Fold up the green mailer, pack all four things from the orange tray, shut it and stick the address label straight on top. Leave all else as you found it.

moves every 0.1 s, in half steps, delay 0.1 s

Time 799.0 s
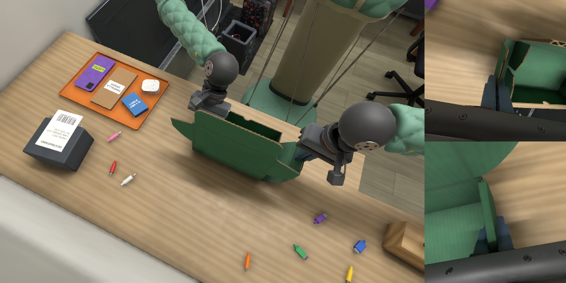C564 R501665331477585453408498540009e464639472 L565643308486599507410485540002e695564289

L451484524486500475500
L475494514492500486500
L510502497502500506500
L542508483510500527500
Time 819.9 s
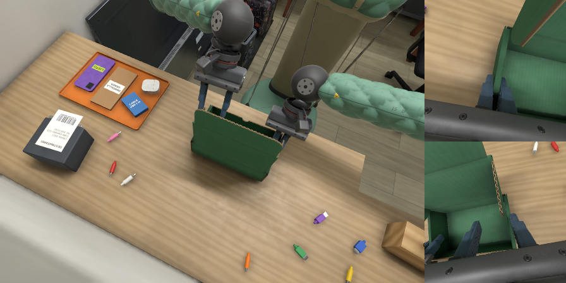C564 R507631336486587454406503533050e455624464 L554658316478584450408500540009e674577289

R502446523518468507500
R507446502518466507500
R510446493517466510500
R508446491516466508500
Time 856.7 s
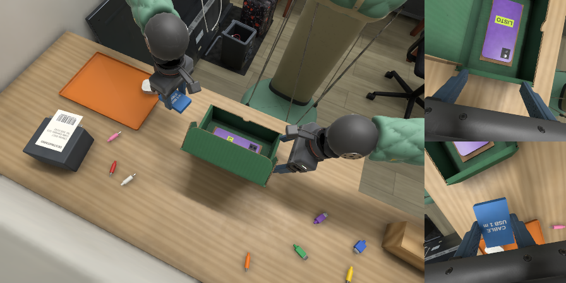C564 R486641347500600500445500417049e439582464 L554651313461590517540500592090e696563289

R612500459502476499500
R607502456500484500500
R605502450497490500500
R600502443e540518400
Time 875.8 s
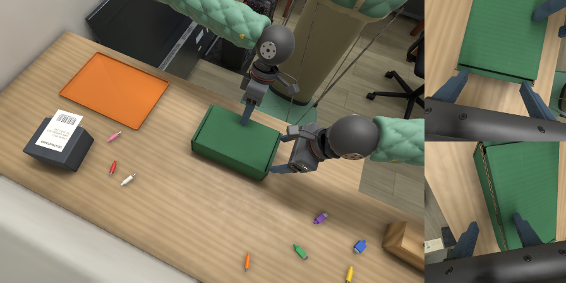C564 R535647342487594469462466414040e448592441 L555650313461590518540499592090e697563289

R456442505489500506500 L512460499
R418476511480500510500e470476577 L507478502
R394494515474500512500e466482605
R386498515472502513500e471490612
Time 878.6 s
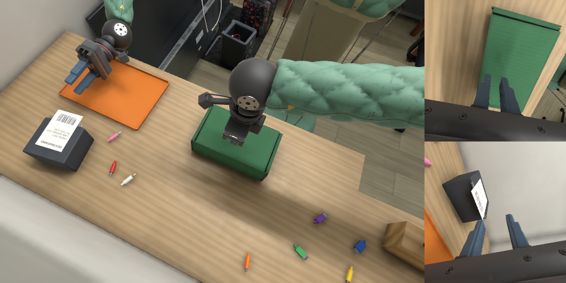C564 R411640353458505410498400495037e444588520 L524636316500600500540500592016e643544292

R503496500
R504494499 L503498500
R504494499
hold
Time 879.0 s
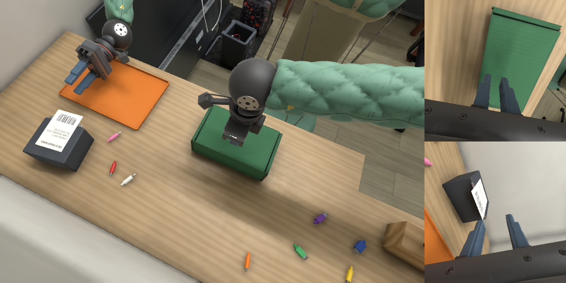C564 R411640353458505410498400495037e444588520 L524636316500600500540500592016e643544292

hold
hold
R500524480498502501500
R496550458498502501495
R494550442
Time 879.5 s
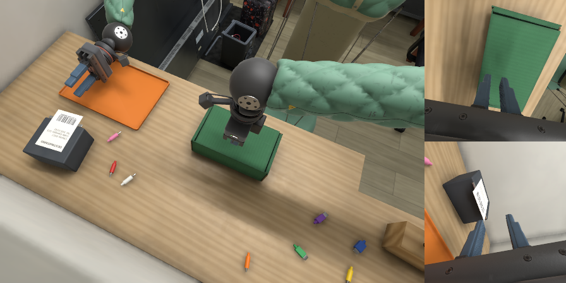C564 R411643350457505410498400496037e444590518 L524636317500600500540500592016e643544292

R489526441500500500487
R490508443
R490500450e499528438
R494496469
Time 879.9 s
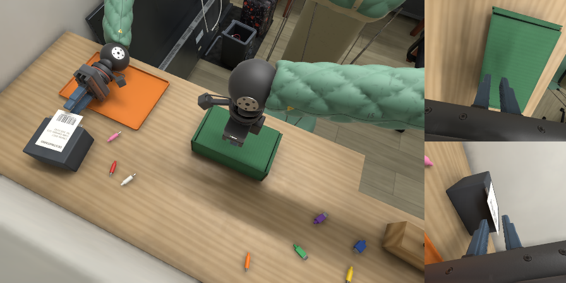C564 R408649338457505410498400496024e444599507 L524636316500600500540500592016e643544292

hold
R503498500 L503496500
R503496500500502500476
hold
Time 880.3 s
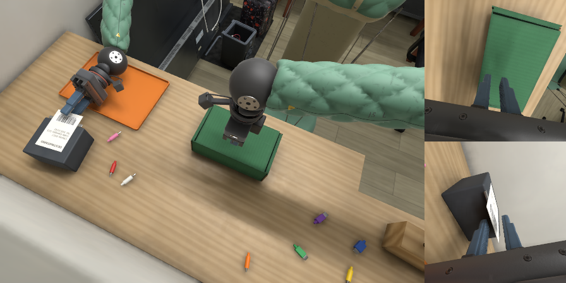C564 R407649335457505410498400496024e444600503 L524636316500600500540500592016e643544292

hold
hold
hold
hold
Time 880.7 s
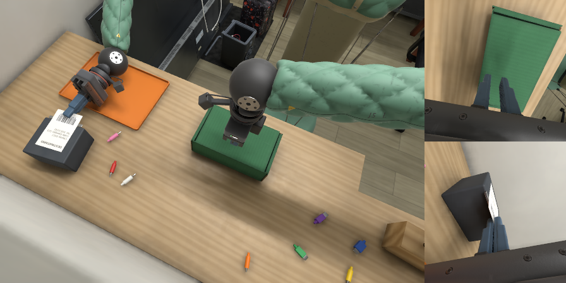C564 R407649335456505410498400496000e444600503 L524636316500600500540500592016e643544292

hold
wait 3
R502494503
hold
hold
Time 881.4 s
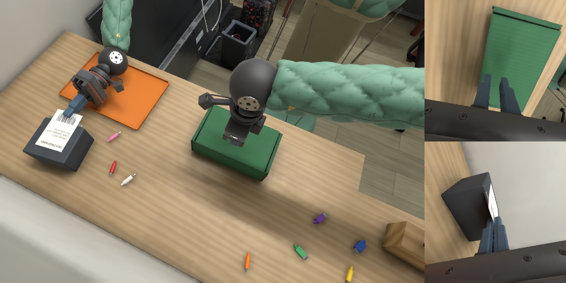C564 R407649335457505410498400496000e444600503 L524636316500600500540500592016e643544292

hold
R504492509
R506488515
R510482527
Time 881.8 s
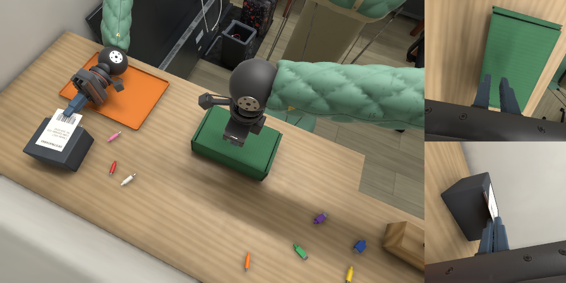C564 R407649337456505410498400496000e444599504 L524636316500600500540500592016e643544292

R513478538
R517476557
R525474574
R532468583
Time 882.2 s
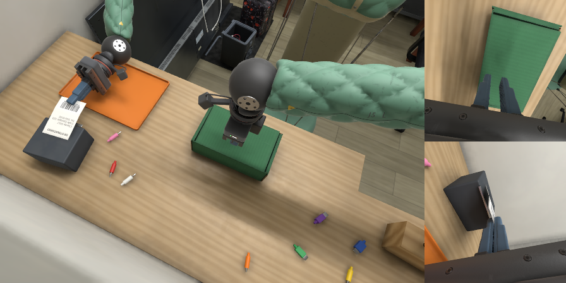C564 R410645345456505410498400496000e444596511 L524636316500600500540500592016e643544292

R543466585e504456559
R568472561500502500500e503468538
R592480534500504500500e502490513
R608490512500506500500e501512494
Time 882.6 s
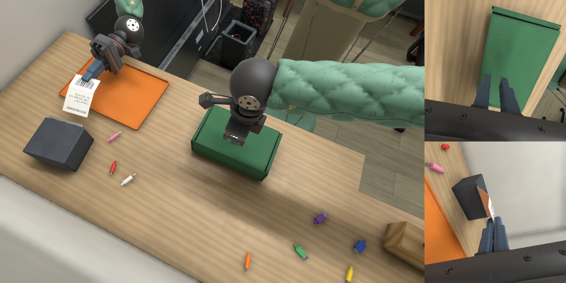C564 R423640360455505411498400496000e445585525 L524636316500600500540500592016e643544292

R609492499500508500500e498522481
R608494494498508501500
R608492494498508501500
R609494499500508500500
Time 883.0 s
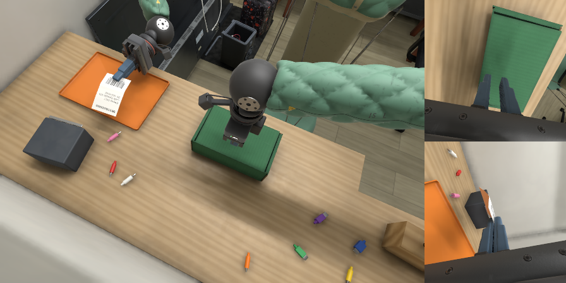C564 R442639360451505413498400496000e445588523 L524636316500600500540500592016e643544292

R609492496500506500500
R610492493500506500500
R609494489498506501500e505556444
R607494483498506501500e505558434
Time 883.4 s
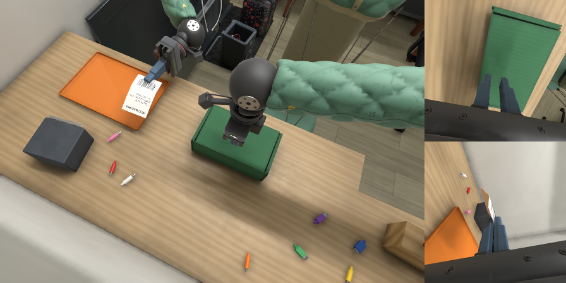C564 R464638359446505416497400496000e445597517 L524636316500600500540500592016e643544292

R606494476
R604496470500502500500
R602498466
R606498461e524572412
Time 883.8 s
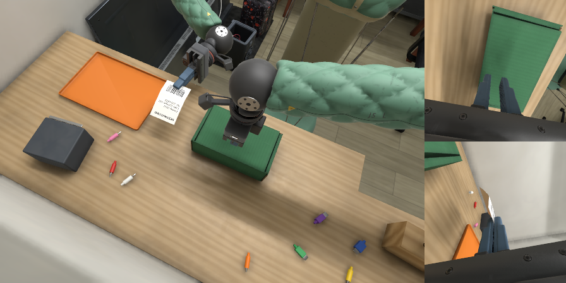C564 R485638354444505417497400496000e447609505 L524636316500600500540500592016e643544292

R603496458e528568407
R601496458e532566406
R603498458e539568406
R603496458e544566405
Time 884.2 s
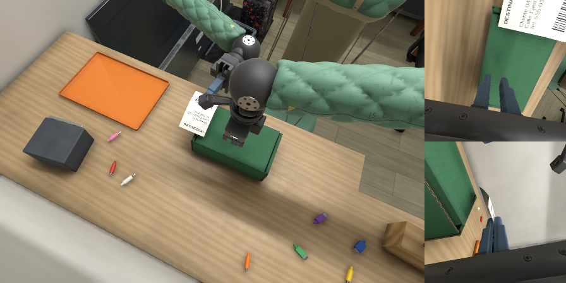C564 R506638345444505417497400496000e453623487 L524636316500600500540500592016e643544292

R601496458e549562406 Le490502503
R603498458e554560405
R597498460e555552409
R565496474e537532440
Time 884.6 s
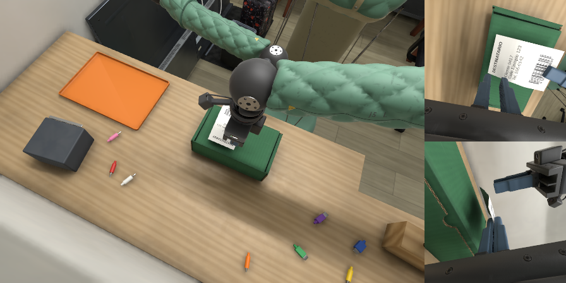C564 R527638336444505417497400496000e463636468 L524636316500600500540500592016e642543292

R524496492
hold
hold
hold
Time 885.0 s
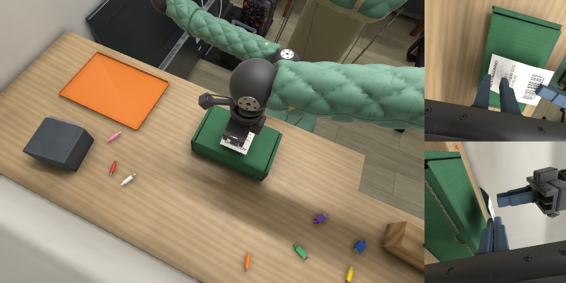C564 R532638334444505417497400496000e467641461 L524636316500600500540500592016e642543292

hold
R503500498
hold
hold
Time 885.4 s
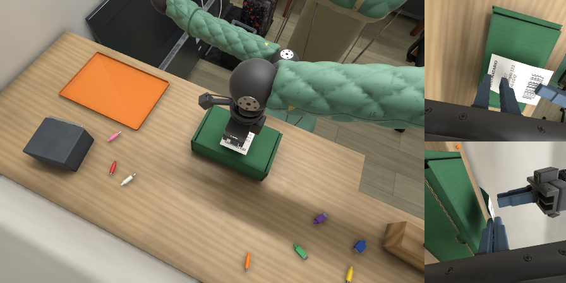C564 R532638334444505417497400496000e467641461 L524636316500600500540500592016e642543292

hold
R498516497501500502500 L502510503
R495532494 L502524503
R496536495 L502536503
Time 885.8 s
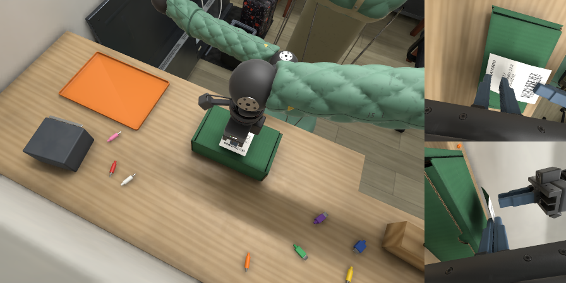C564 R531641333444505417498400496000e468641462 L524639317500600500540500592016e642545292

R501528502 L501538502
R504520505 L501540502
R505516506502502499500 L503536500e487526502
R505510504e501500494 L504532502
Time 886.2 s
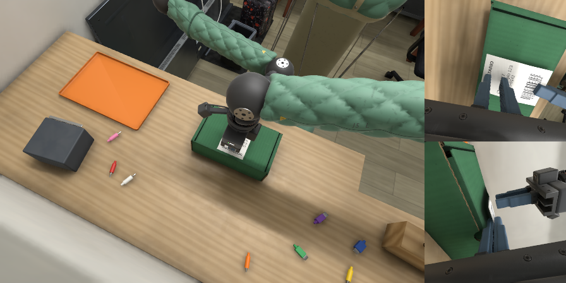C564 R531646334444505417498400496000e469643463 L524646317500600500540500592016e641549292

R504502502500500500500 L504524502
L502514503
R503498500500500500510 L504512502
R504498502500500500509 L504510502
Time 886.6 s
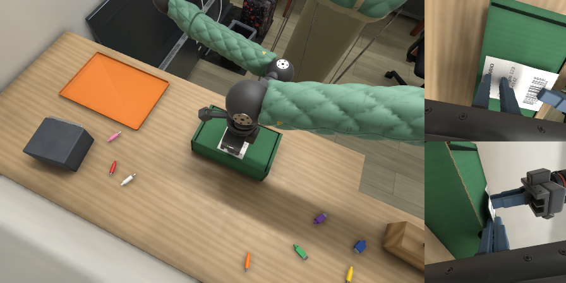C564 R531647334444505418497400495000e469643463 L524650317500600500540500592016e640550292

R504494502500500500512
R506500505
R510496513
R521498539
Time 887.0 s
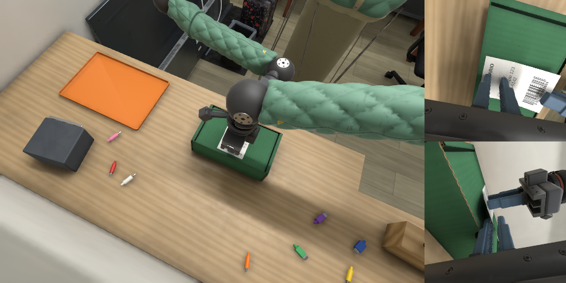C564 R531646334444505418497400496011e469643463 L524650317500600500540500592016e640550292

R532496566 L504506502
R540486587e499506538 L502494503
R533476590500498500510e491496539 L504484509
R487472562508496497500e466464548 L515484534
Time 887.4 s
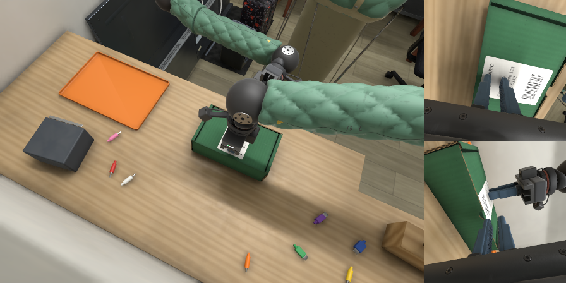C564 R537644350444506417497400495022e468644471 L524649317500600500540500592016e640550292

R432472529515492494509e438428561 L527492552
R397470509517490492500e423398570 L522506543
R393474510517490490510e425392573 L512518519
R392472508519490488500e433388575 L505516504
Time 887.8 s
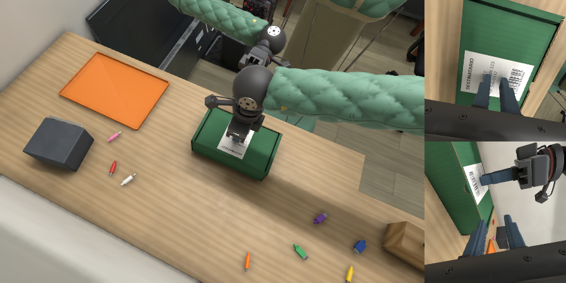C564 R520639354450518415492402484041e455627485 L527650325500600500540500592016e641550292

R393472507520490490509e442386576 L506508501
R398472506520490490500e452388573 L504494502
R396472508520490490510e461388574 L508484507
R397472509519490488500e469394573 L517484532
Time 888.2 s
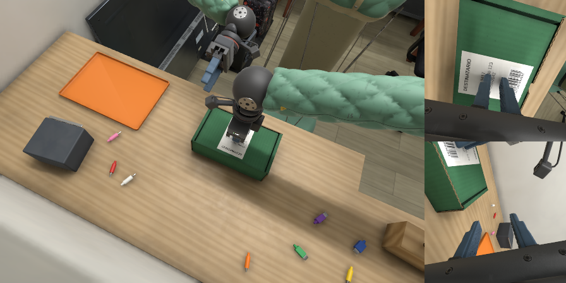C564 R501635356457532416487405471059e447609497 L527650325500600500540500592016e641550292

R400472510517490490500e479404566 L526492555
R436480508 L524508549
L514516522
L507516502
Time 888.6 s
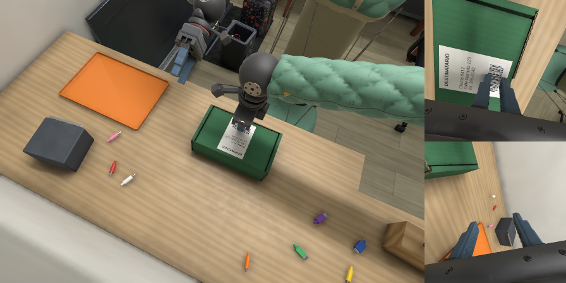C564 R484631357464542417483409462060e442591511 L531650334500600500540500592016e642549292

L503510498
hold
hold
L503484500
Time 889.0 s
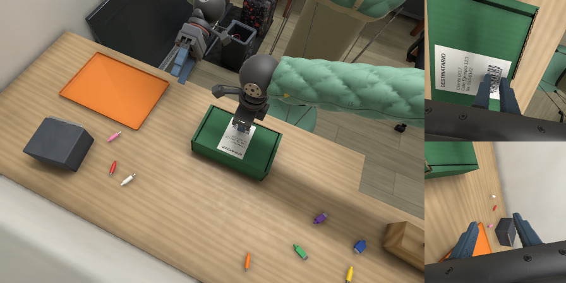C564 R484631357463542417483409462060e442591511 L531651333500600500540500592016e642550292

L509460498500498500511
L534442492500490500500
L563438488500482500522e562466489
L580438483501476502500e574466489
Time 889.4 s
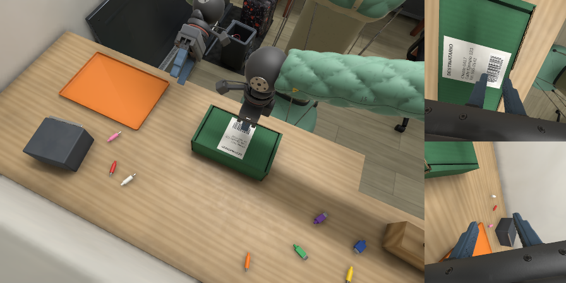C564 R484631357464542417483409462060e442591511 L535643332500600500536500593036e645547291

L583440481500474500511e580470490
L580444480500476500500e580476493
L578444481500476500511e576472498
L578444481502476499500
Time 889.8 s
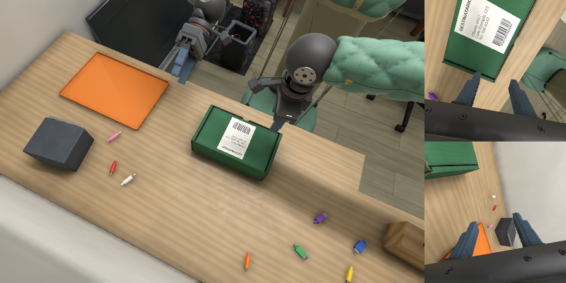C564 R484631357463542417483409462060e442591511 L551632328499600500519500598059e663539289

L572448483502478499500
L547466490502486499500
L522484496
L504498499499498498500
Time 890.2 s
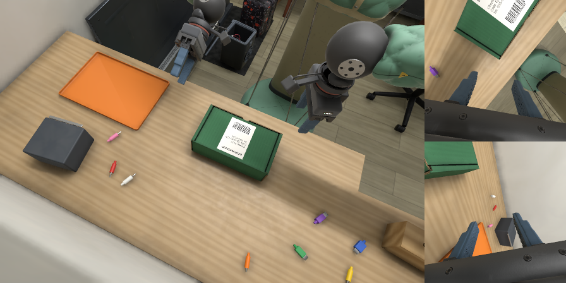C564 R484631357463542417483409462060e442591511 L563623326500600501507499600060e679534289

L500500500
hold
hold
hold
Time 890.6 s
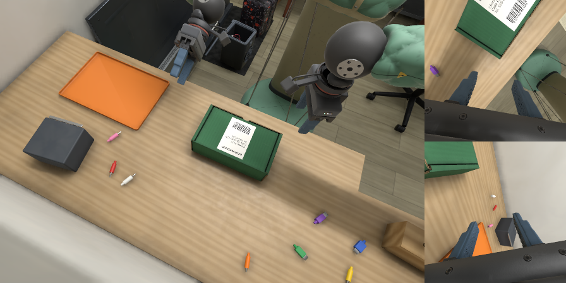C564 R484631357463542417483409462060e442591511 L563623325500600500506500600060e679533289

hold
hold
hold
hold
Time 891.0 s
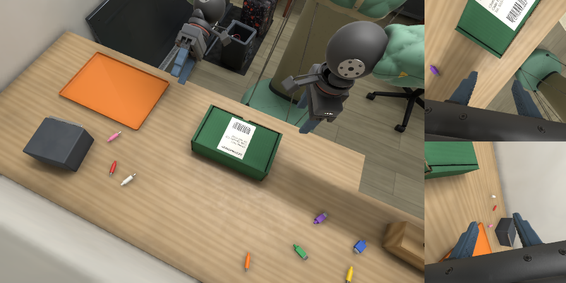C564 R484631357463542417483409462060e442591511 L563623325500600500506500600060e679533289

hold
hold
hold
hold
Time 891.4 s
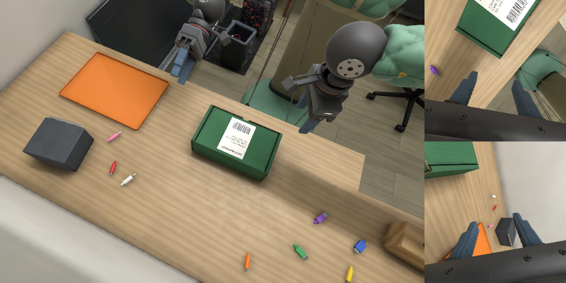C564 R484631357463542417483409462060e442591511 L563623325500600500506500600060e679533289

hold
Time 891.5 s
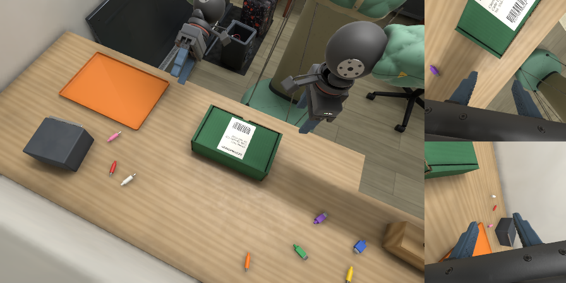C564 R484631357463542417483409462060e442591511 L563623325500600500506500600060e679533289

hold
hold
hold
hold
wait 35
done
